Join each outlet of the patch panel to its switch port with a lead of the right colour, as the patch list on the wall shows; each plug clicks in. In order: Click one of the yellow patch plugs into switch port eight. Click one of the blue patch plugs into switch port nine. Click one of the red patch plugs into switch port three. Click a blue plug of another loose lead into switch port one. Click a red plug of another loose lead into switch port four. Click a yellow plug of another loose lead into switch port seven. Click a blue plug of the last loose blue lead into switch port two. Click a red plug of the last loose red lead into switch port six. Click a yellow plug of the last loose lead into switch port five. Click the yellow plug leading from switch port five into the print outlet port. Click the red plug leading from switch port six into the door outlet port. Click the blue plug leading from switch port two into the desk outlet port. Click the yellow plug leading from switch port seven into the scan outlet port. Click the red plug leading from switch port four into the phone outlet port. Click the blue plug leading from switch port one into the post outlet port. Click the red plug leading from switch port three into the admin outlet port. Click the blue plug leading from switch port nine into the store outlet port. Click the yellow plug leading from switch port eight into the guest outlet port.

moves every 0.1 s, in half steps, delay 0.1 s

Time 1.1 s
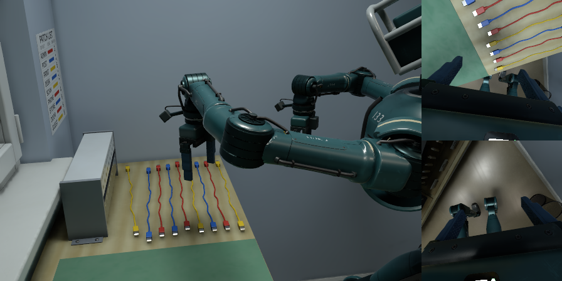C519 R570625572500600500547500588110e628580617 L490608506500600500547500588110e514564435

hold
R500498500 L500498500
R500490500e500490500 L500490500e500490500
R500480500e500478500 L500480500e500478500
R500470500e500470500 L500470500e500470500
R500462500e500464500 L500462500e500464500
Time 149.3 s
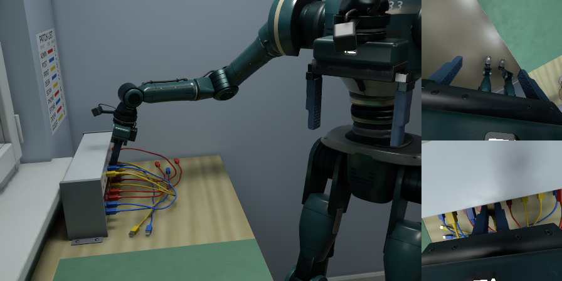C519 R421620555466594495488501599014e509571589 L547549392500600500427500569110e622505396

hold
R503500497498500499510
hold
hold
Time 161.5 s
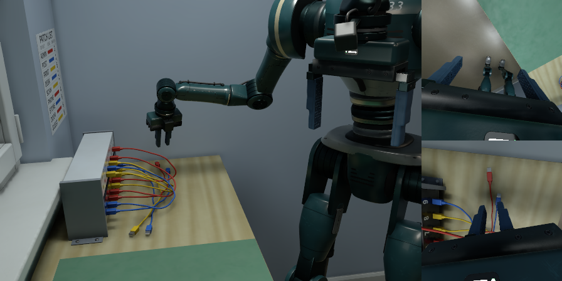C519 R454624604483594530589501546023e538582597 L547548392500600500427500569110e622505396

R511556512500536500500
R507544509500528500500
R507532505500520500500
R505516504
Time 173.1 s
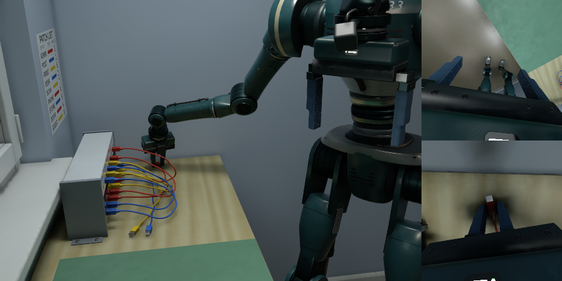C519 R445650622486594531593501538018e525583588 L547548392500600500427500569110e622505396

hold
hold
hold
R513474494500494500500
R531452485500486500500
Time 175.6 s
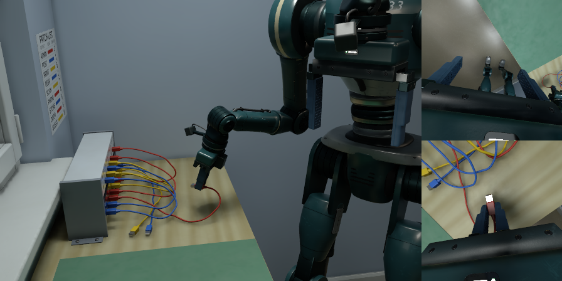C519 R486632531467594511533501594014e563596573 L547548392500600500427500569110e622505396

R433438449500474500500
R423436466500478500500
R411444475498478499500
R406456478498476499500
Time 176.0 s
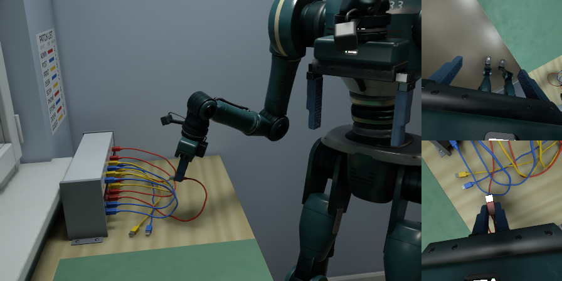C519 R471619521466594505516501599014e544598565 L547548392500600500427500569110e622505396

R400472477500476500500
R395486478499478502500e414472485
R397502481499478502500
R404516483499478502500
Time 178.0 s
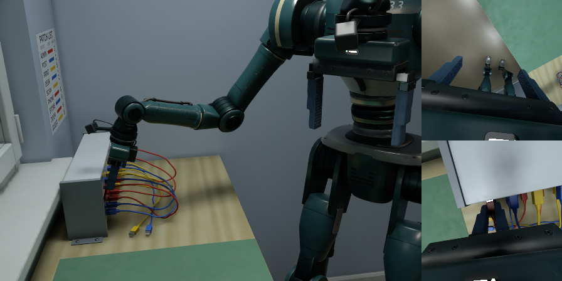C519 R427620514467594495487500599014e509586554 L547548393499600500427500569110e622505396

R479500495
R482500496
hold
R484500497
R492500497
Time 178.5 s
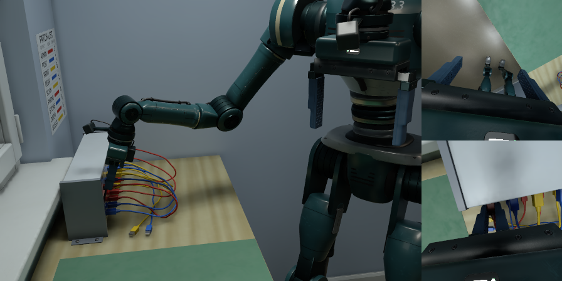C519 R427620514468594496487500599014e508585553 L548548393499600500427500569110e622505396

R501500498
R503500499
hold
hold
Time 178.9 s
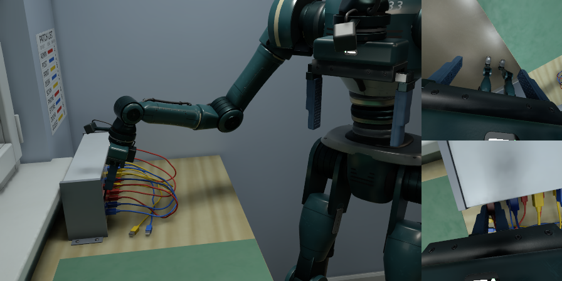C519 R427620514466594495487500599014e509586554 L547549392500600500427500569110e622505396

R503500499500500500510
R503500499500500500509
hold
R500500500
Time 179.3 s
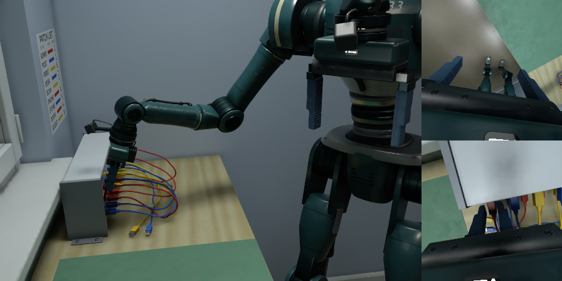C519 R427620513466594495487500599023e509586554 L547548392500600500427500569110e622505396

R506488500500496500500
R520464498500492500500
R533458497502482501500
R541472493502472501500
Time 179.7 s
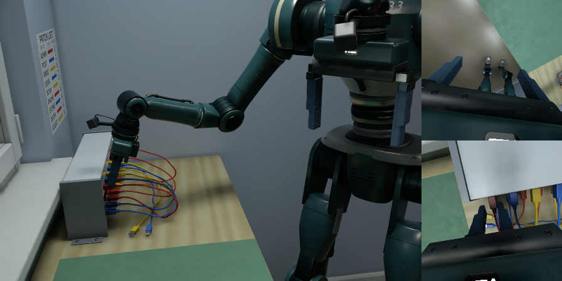C519 R430615513466594494483500599023e510586555 L547548392500600500427500569110e622505396

R543488487502464501500
R543494486502462501500
R543496486502462501500
R543496486502462501500
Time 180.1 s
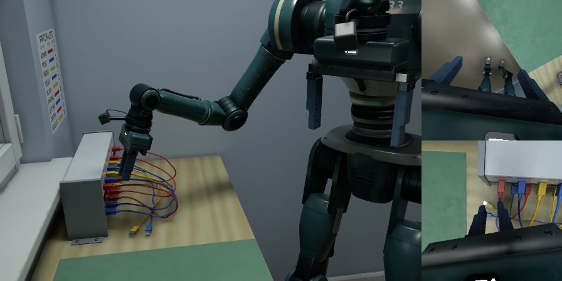C519 R439612510467594487458498591023e513587561 L547548392500600500427500569110e622505396

R543498487502462501500
R541500487502462501500
R534508489502462501500
R527516490501462503500
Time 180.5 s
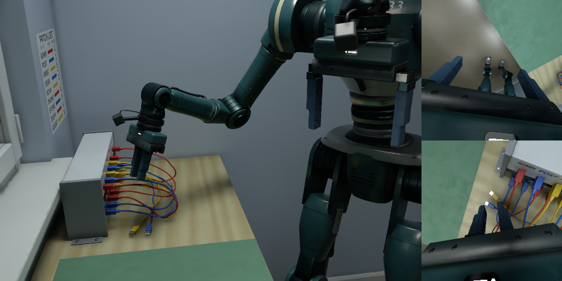C519 R447612508471594480436496577023e515587567 L547548393500600500427500569110e622505396

R518528496501464503500
R511538498500464500500
R504544499500462500500
R502548501501462503500
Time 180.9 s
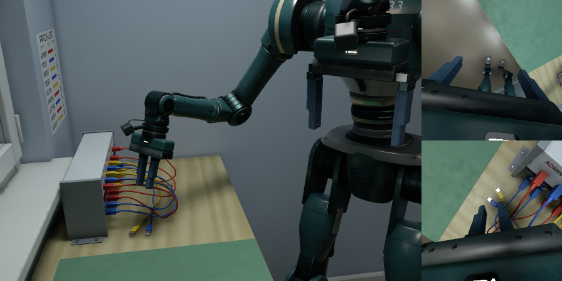C519 R452619506477593473416495553023e517587572 L547548393500600500427500569110e622505396

R502548501501462503500
R502548501501462503500
R499548502501462503500
R501548503499464502500
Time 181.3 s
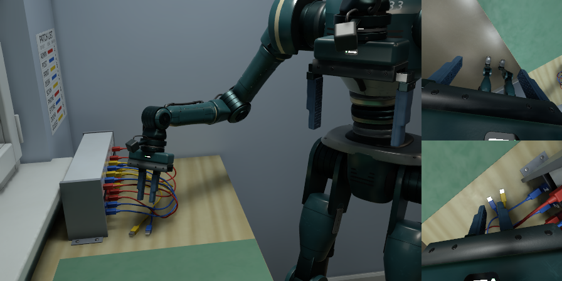C519 R452629506483593469404492527023e516585575 L547548392500600500427500569110e622505396

R502540501499468502500
R502532501501476503500
R500518500501484503500
R500508500
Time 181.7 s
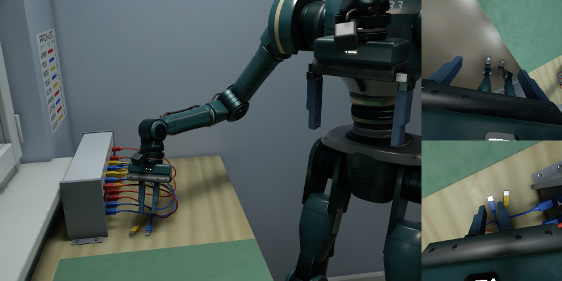C519 R452637507489593466401491508023e515584575 L547548392500600500427500569110e622505396

hold
hold
R498526499
R497552501500498500500
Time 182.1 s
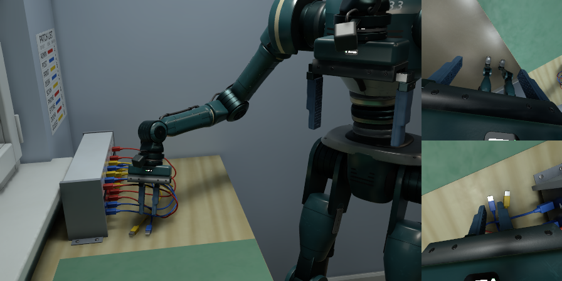C519 R452638507489593466401490505023e515584575 L547548392500600500427500569110e622505396

R499556502
R500546500
R503530499
R500514500
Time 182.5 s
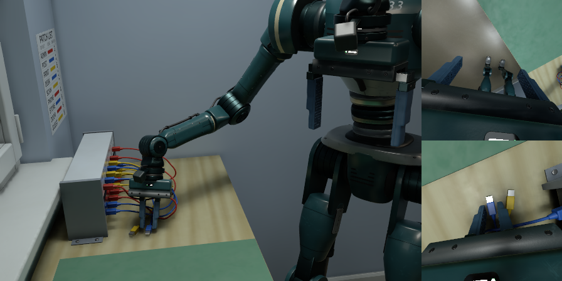C519 R452649507490593466401490504023e516586572 L547548392500600500427500569110e622505396

R500506500
hold
R500502500500500500477
hold
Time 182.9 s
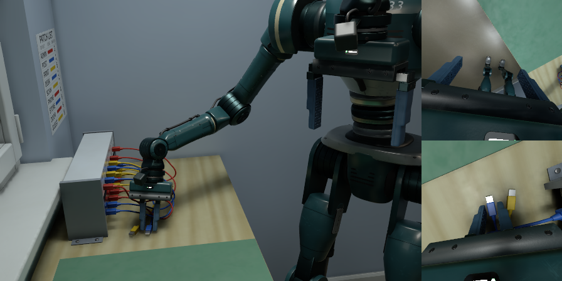C519 R452650507489593466401490504022e516586572 L547548393500600500427500569110e622505396

hold
hold
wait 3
R514474503498510499500
R534448506499518497500e529504531
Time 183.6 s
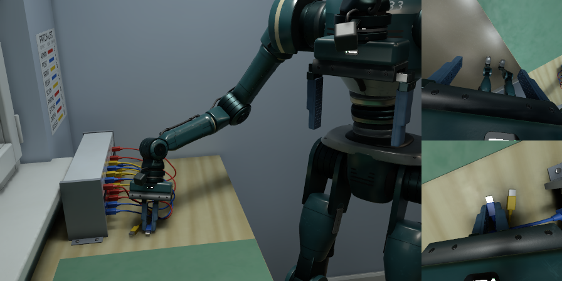C519 R452650507489593466401490504014e516586572 L547548392500600500427500569110e622505396

R566454511501524498500
R595478514501526498500
R609490517499526497500
R607490523499526497500
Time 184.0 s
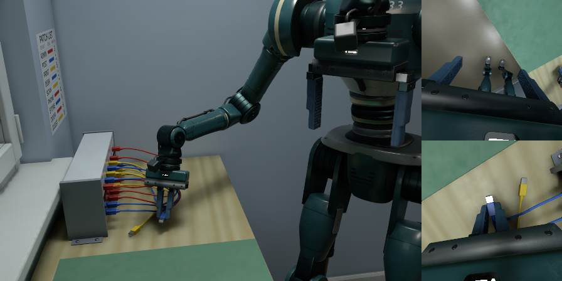C519 R465642509485593468402491520014e526588581 L547548392500600500427500569110e622505396

R595490542501530498500
R582490563499534497500e602490547
R552488586499532497500e593478550
R524488602499530497500
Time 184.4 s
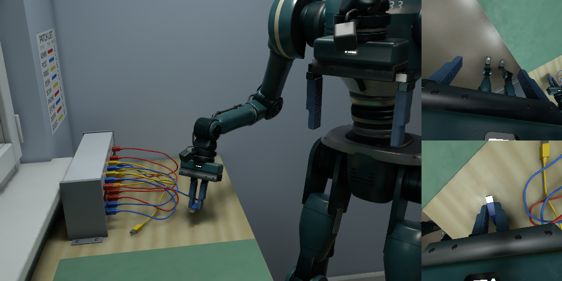C519 R485640518479593471409492541014e547587591 L547548393500600500427500569110e622505396

R501490611499530497500
R490490613499528497500
R487490614501526498500
R485490614501526498500
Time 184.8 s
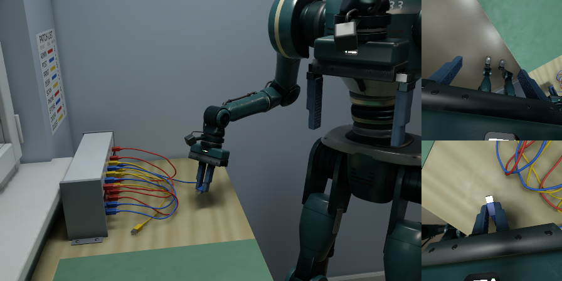C519 R488637541475593474420495559014e560579602 L547548392500600500427500569110e622505396

R480486612501528498500
R472476605500528500500
R455462590498530499500
R438450574498532499500
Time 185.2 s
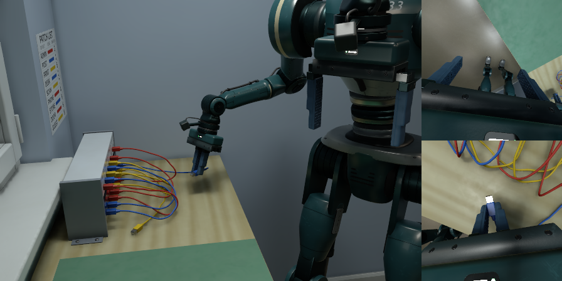C519 R484634562472594479431496573014e567571608 L547548392500600500427500569110e622505396

R423440549501530498500
R413436529501528498500
R407442516498528499500
R401452510498528499500
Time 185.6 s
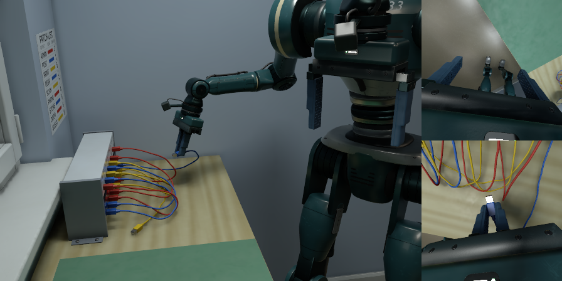C519 R468621576469594485451498587014e556570610 L547548393500600500427500569110e622505396

R395468503498526499500
R390482499500526500500
R391500496499526502500
R396514493499526502500
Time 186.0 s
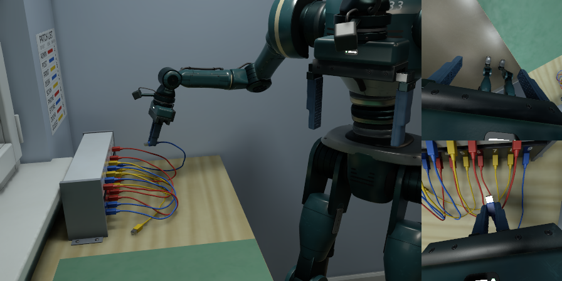C519 R445613577467594490470500595014e535570607 L547548393500600500427500569110e622505396

R421524496499520502500
R448528497500514500500
R475520498
R492508499499502502500
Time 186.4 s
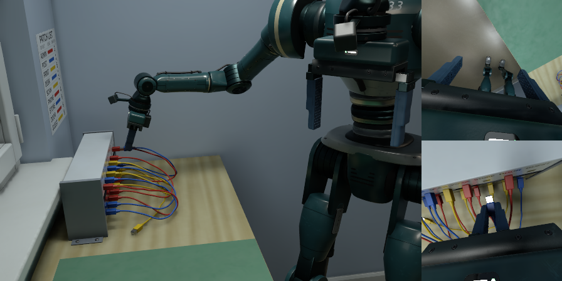C519 R429616577465594494485500599014e520569600 L547549392500600500427500569110e622505396

hold
R503500499500500500500
R501500498
hold
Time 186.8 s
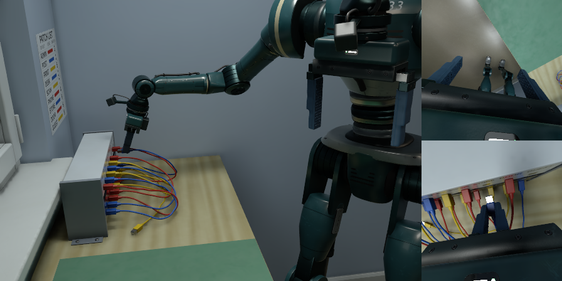C519 R427618577465593495487501599014e519570600 L547548392500600500427500569110e622505396

R491504497
R482508496
R480506497501502498500
R484502497
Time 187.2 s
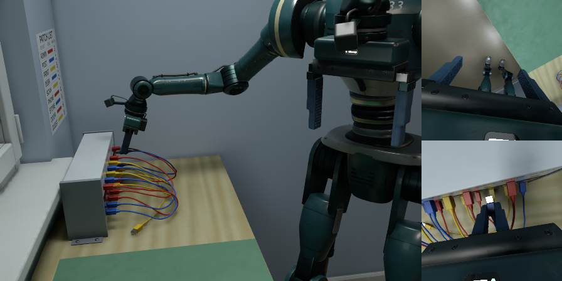C519 R425619576465594495487501599014e517569599 L547548392500600500427500569110e622505396

R484500497500500500500
R482502498
R480500497
R476500496
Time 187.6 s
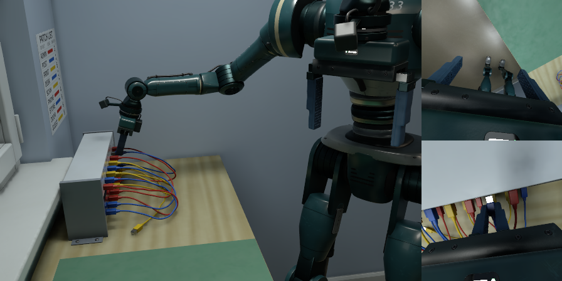C519 R422619575466594495487501599014e514568597 L547548392500600500427500569110e622505396

R475500493
R475500493
hold
R480500495
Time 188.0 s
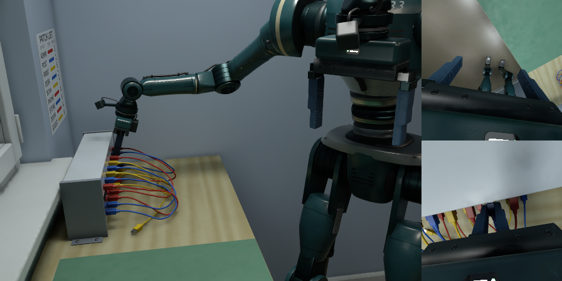C519 R419619575467594496488500599014e510567594 L548548393499600500427500569110e622505396

hold
R485500495
R493500495
R503500497
